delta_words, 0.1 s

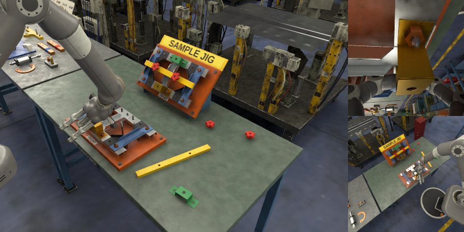R -352 745 932, -48 82 29, -64 -11 -76, 24, tips 0 -25 157, 30 120 160, 0 22 160, -30 123 159. Base. Camera 812, 1 60 80, 100 -1 0

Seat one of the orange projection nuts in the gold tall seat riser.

R right 1 up 28 near 1 tipright 1 open 1t500499500i500504497m500500500r500502499 B500500500
